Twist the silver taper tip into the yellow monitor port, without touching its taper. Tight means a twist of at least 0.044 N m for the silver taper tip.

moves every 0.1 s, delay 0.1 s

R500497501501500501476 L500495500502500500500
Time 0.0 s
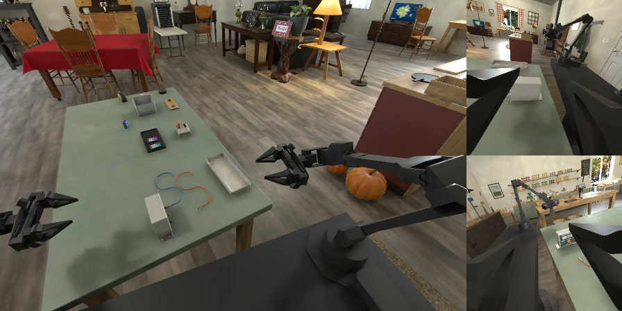C540 R519609358406508467467494594066 L395620335596507526525509404066

R496500502502500500500
R490505505504500497500
R481515508506498493500
R472524510507496489500
R465532512508494486500
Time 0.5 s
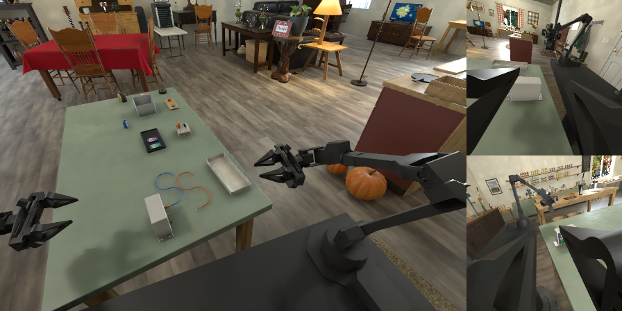C540 R516612360407513467466493594042 L395620335596507526525509404066

R461537514509493484500
R458540515509493483500
R456541516510493482500
R455542516510493482500
R454542516510492482500
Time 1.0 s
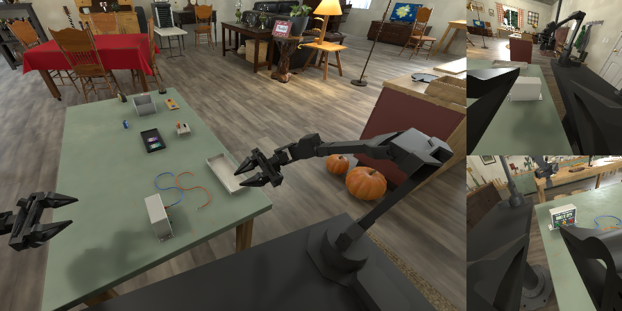C540 R500629365417540461455493589042 L395620335596507526525509404066

R454541516510492482500
R455541517510492482500
R456541517510492482500
R457541516511492482500
R458539514510492483500
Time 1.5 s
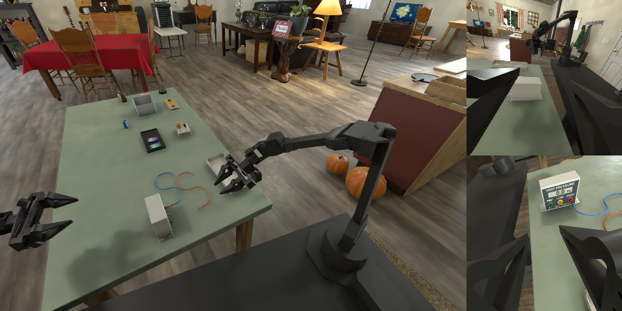C540 R486644371432562460446495584042 L395620335596507526525509404066

R459536512510492484500
R462532511508492485500
R467528510508493487500
R473521508507495490500
R479515507505496493500
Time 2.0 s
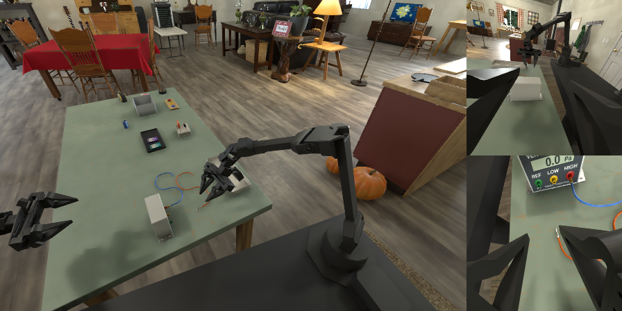C540 R473659375452579461437500578042 L395620335596507526525509404066

R484507505504497496500
hold
hold
R495495501
R496495501500500501482
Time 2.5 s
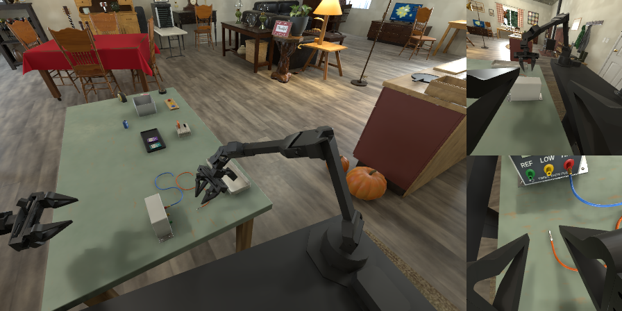C540 R469663376458583463435501576042 L395620335596507526525509404066

R497499502
R498506504
R497513507501501502500
R495517511502501503500
R495517511
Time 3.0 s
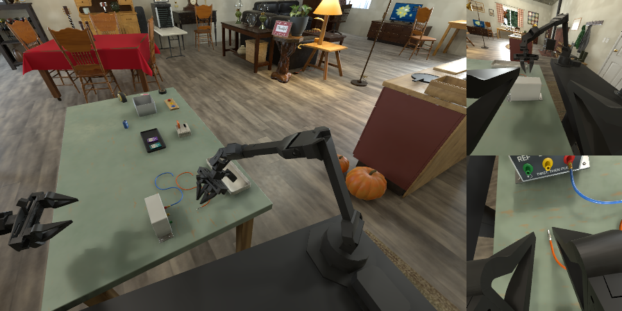C540 R469667377458583463435501576024 L395620335596507526525509404066

R496514509
R496508507
hold
hold
R495495504
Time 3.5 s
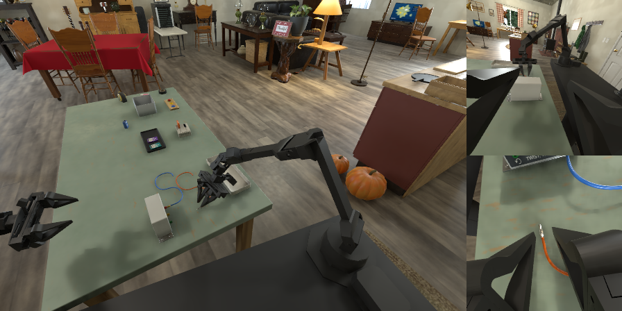C540 R469673379458583463435501576024 L395620335596507526525509404066

R495494504501501503491
R497497501501500502500
R499502496500499501500
R501506493499498500500
R501509493
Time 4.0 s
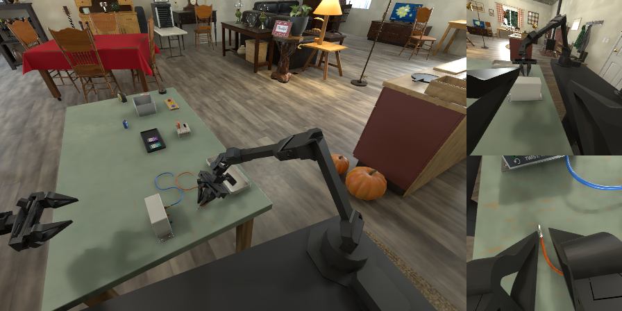C540 R468673379458583463435500576015 L395620335596507526525509404066

R501507496
R501505500500500501500
R501503502
hold
hold
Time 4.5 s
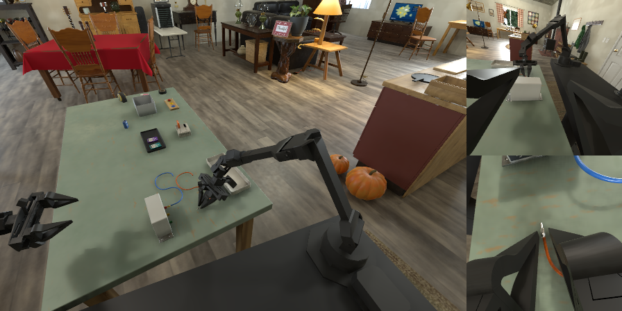C540 R469676378458582462434501575015 L395620335596507526525509404066

R501503501501501500486
hold
R502503500
hold
hold
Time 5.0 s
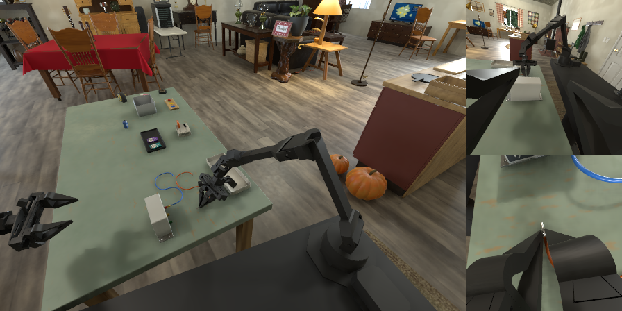C540 R469676378457582462435500576005 L395620335596507526525509404066

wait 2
R496481501502500502500
R490462501503500505500
R487454500505501506500
R483450497508503509500
R479456495512505512500
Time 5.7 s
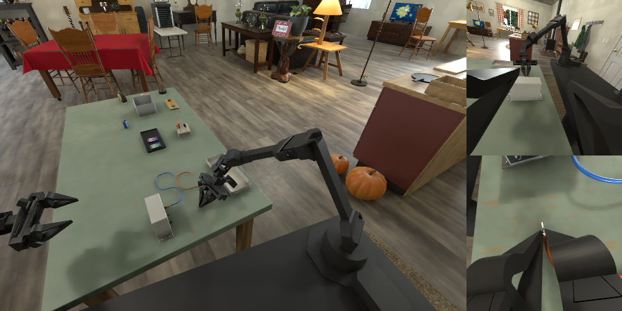C540 R469674378457582463435501576005 L395620335596507526525509404066

R477466492515506514500
R476474491517507515500
R476478490517507514500
R478488489514507511500
R479497489510506508500
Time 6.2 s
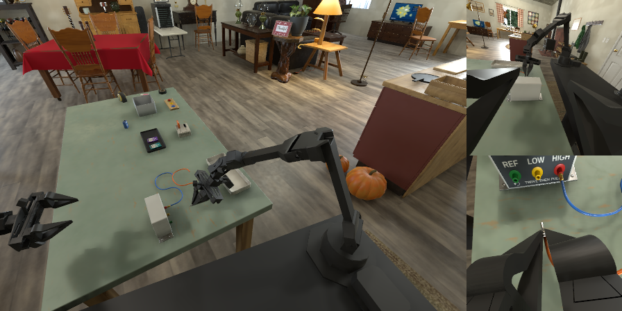C540 R462668375445581479442481579005 L395620335596507526525509404066

R479497490507504507500
R479494492505502506500
R484495495
hold
hold
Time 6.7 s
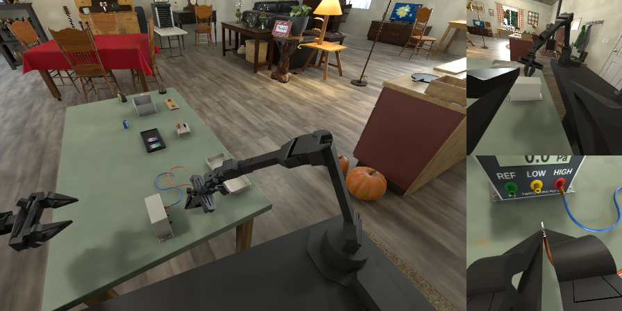C540 R456670371439579490448470580005 L395620335596507526525509404066

hold
hold
hold
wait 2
R490492498501499502500
R485492495
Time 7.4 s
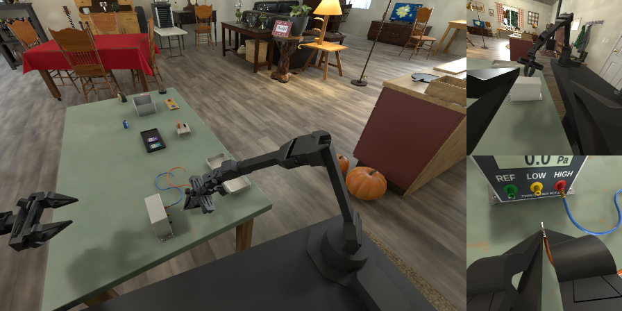C540 R455670371439579490448470580005 L395620335596507526525509404066

R481491492
R479491491500498502500
R480491492501499502500
R482492495
R486492497
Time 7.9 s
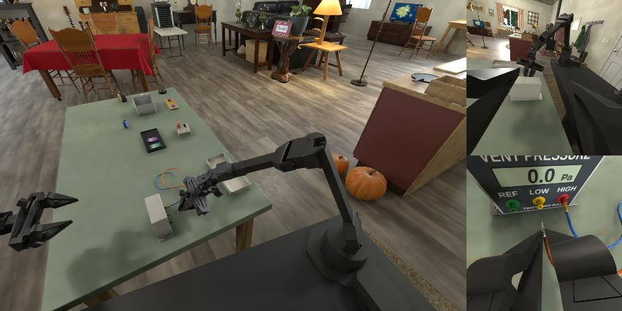C540 R449669368439579490447470579005 L395620335596507526525509404066

hold
hold
R494492500
hold
R492491498
R490491497501500501500
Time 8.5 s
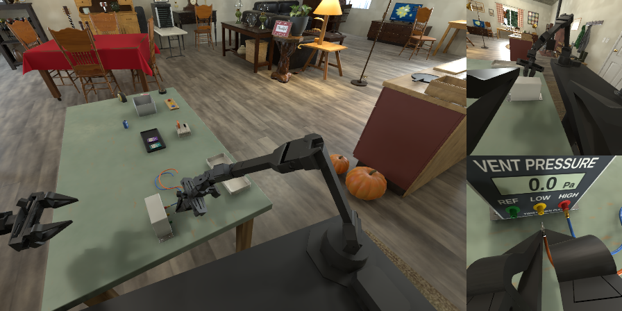C540 R448669368439579490447469579005 L395620335596507526525509404066

R489491496
R489491496
R491492497
hold
hold
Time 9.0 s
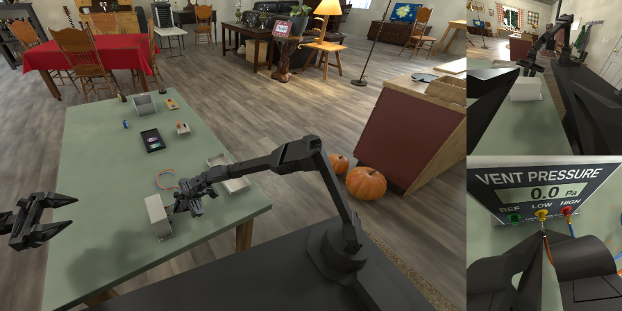C540 R446669367440579490447469579005 L395620335596507526525509404066

hold
R494491500
hold
R493490500
R494491500501500502500
R494491500
hold
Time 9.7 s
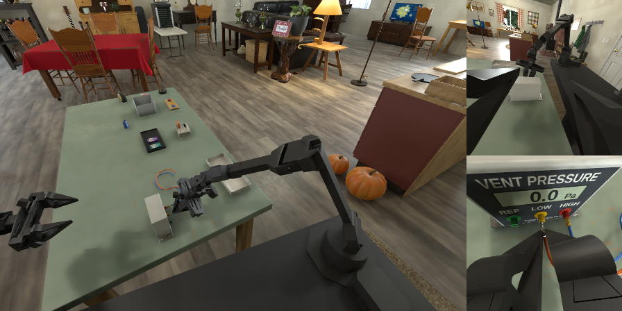C540 R446669367440579490447469579005 L395620335596507526525509404066

hold
R494491502
R494491504
hold
R495491504500501502500
R494491502
R493491500501500503500
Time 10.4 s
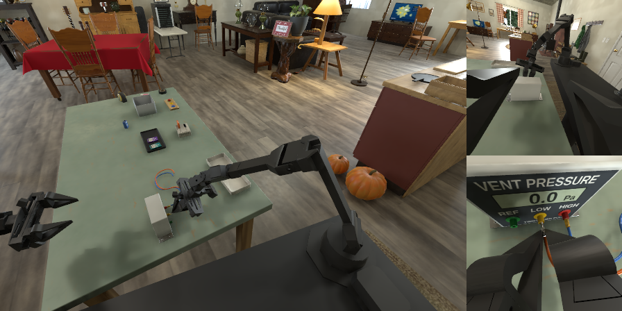C540 R445669367440579490447469579005 L395620335596507526525509404066

R493491499
R492491498
hold
hold
hold
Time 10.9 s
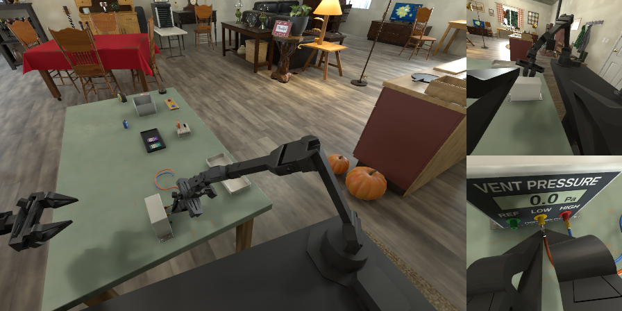C540 R445669366439579491447469579005 L395620335596507526525509404066

hold
R493491499500500502500
R492492498500501501500
R490492497
R490492497
R492492499499500501500
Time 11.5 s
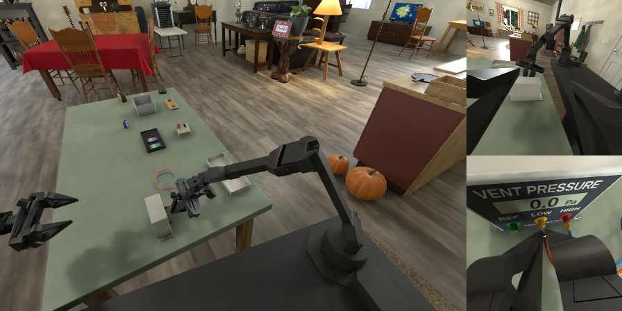C540 R444669366440579491448469579005 L395620335596507526525509404066

R492492501496501499500
R492492501492501497500
R492492501488501495500
R492492500485501494500
R492491500483501493500
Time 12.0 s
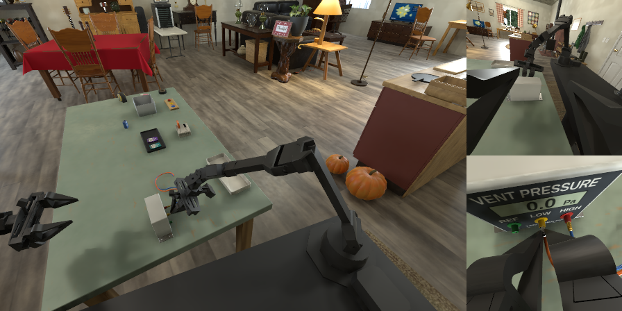C540 R444669366445582484446481582005 L395620335596507526525509404066

R491490500483502493500
R491490499484502494500
R491489499489501496500
hold
hold
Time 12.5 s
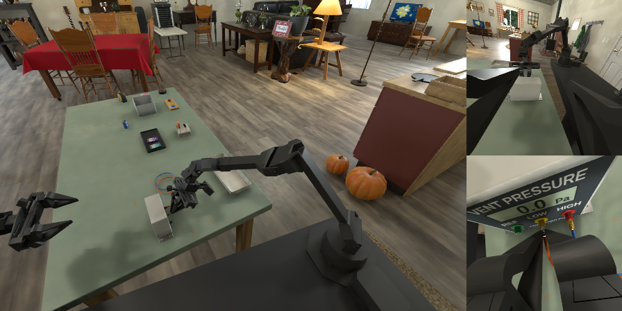C540 R444669366456584468447504585005 L395620335596507526525509404066

R494494500499501503512
R498498501500502503500
R499499501
R500497501501501502500
R497484501505500506500
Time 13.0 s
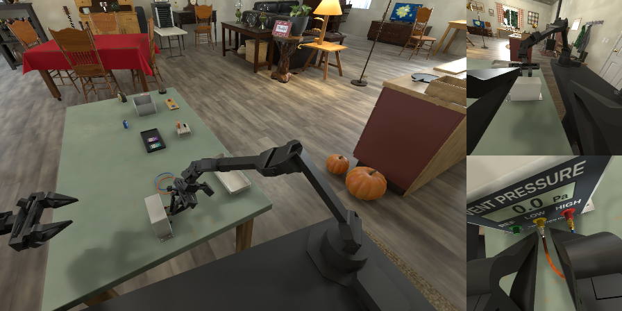C540 R444671366455583467448506585017 L395620335596507526525509404066

R493473501511499511500
R492469500517498515500
R490464500521498517500
R491467500520499517500
R493471500517500515500
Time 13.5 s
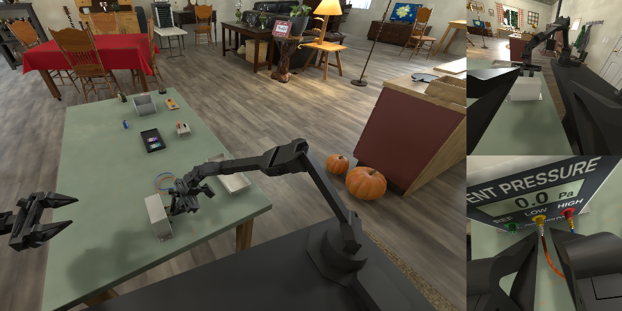C540 R444671367448583479447488584017 L395620335596507526525509404066

R494473500512500512500
hold
R494472500
hold
R494474500
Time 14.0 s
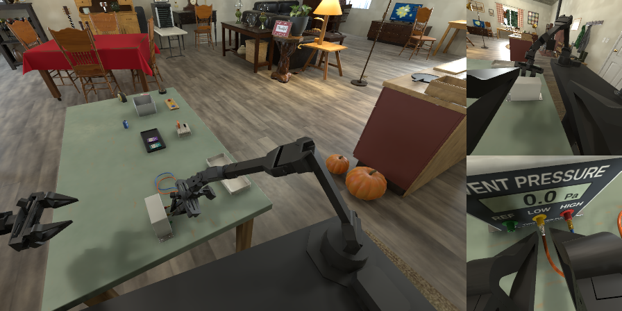C540 R444671366442581488448475582017 L395620335596507526525509404066

R494481501501499504500
R494488502499499502484
R494490503
hold
hold
hold
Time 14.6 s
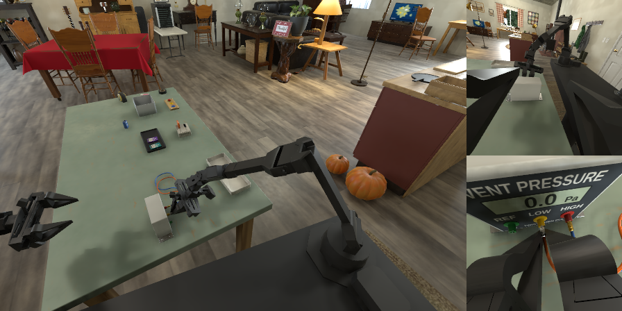C540 R443671366443581486447476581005 L395620335596507526525509404066

hold
R495492503497501500500
R495492503493501497500
R495492503488502494500
R495492503484502492500
R495492502481502491500
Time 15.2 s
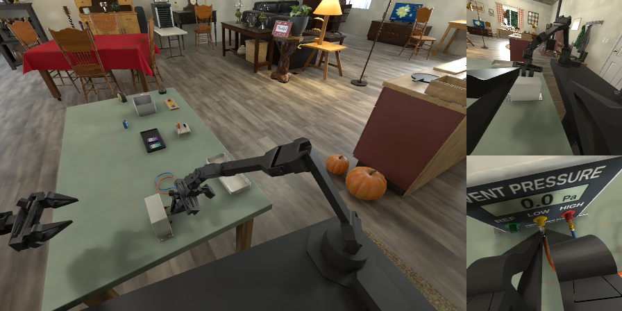C540 R443671366447582479446486583005 L395620335596507526525509404066

R495492502479502490500
R495491502478502489500
R495491502478502489500
R496491502479502489500
R496490502479502490500
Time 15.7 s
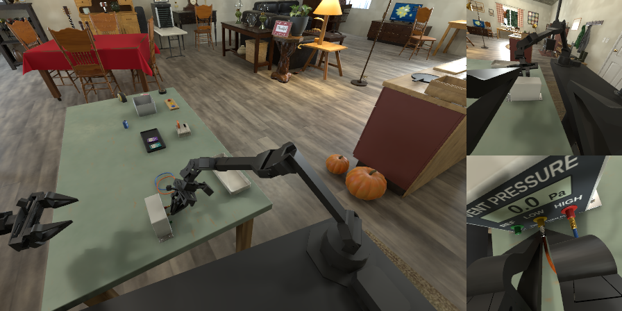C540 R444671366463581455449523583005 L395620335596507526525509404066

R496490502480502491500
R497490502482501492500
R497489503487501495500
hold
hold
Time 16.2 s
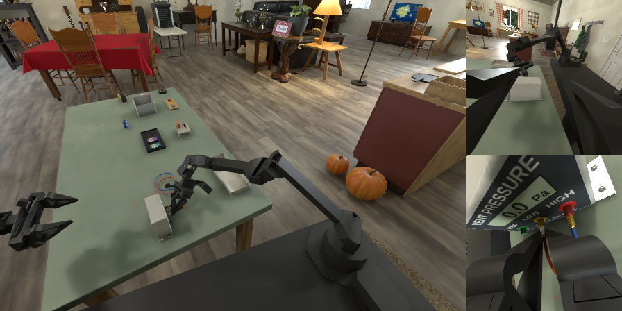C540 R444671366472574439455546576005 L395620335596507526525509404066

hold
R496482504501500504500
R495475504502501505500
R495473504502501506500
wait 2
R495473505502500505515
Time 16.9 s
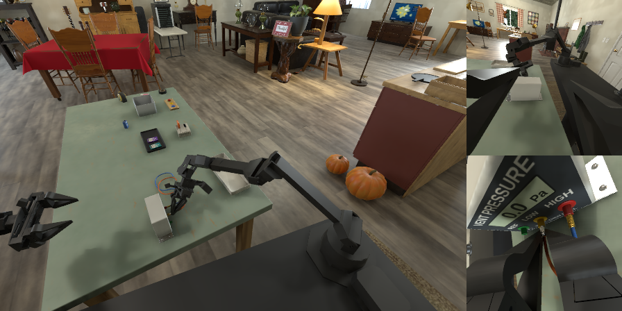C540 R444671366472573438456548576005 L395620335596507526525509404066

hold
hold
hold
R494474504503500505505
hold
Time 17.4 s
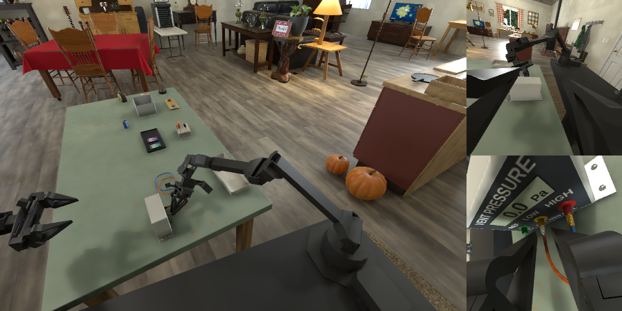C540 R444671366472573437455548576025 L395620335596507526525509404066

R494473505503500505505
R495467508
R497460513503501506500
R501456518505501507500
R507451521509501509500
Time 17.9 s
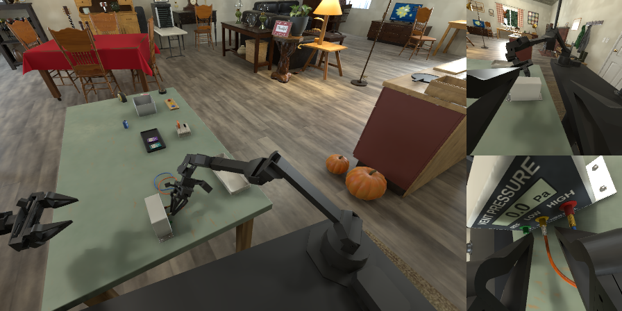C540 R445670366473573437455548575030 L395620335596507526525509404066

R512447519513501512500
R515447515516501514500
R516448512518501514500
R515449511518500514500
R513452509517500513500
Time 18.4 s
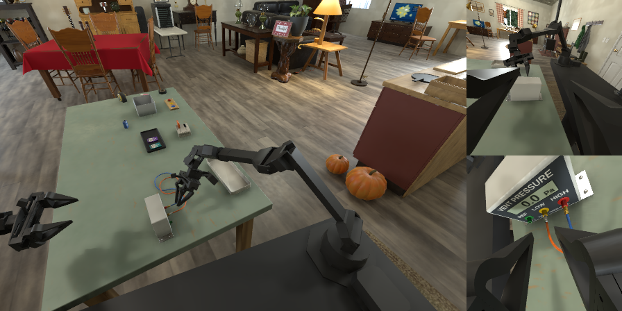C540 R450662371466578447452534581030 L395620335596507526525509404066

R510456508515501512500
R507461506512501510500
R505465505509501508500
R502469503506500507500
hold
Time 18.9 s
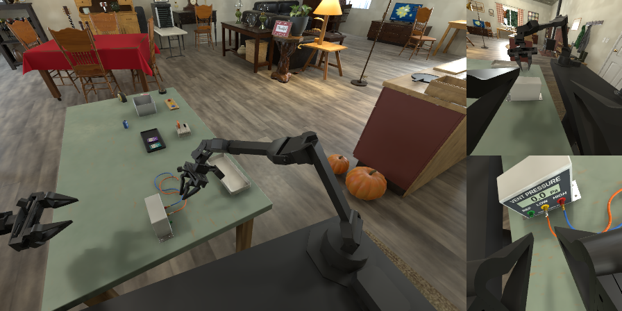C540 R455655373459582460450517585030 L395620335596507526525509404066

R499474502
hold
hold
hold
hold
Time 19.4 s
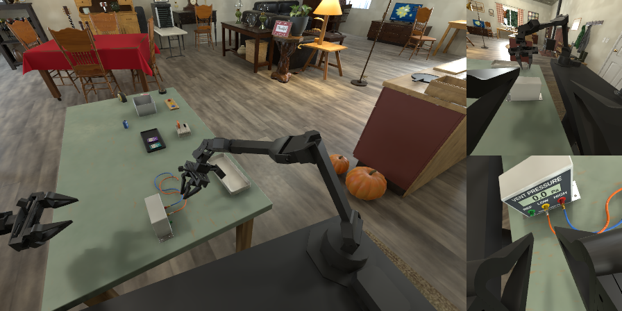C540 R455654373459582461449515585030 L395620335596507526525509404066

hold
hold
hold
hold
hold
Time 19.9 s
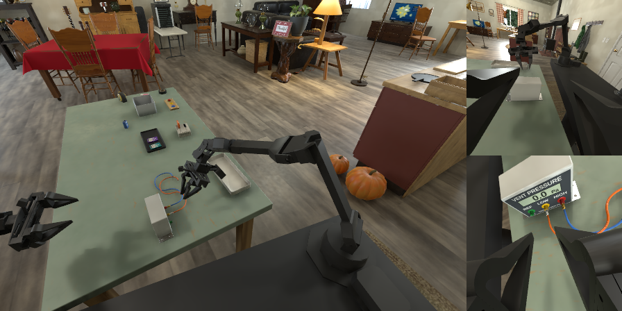C540 R455654373459582461449515585030 L395620335596507526525509404066

done
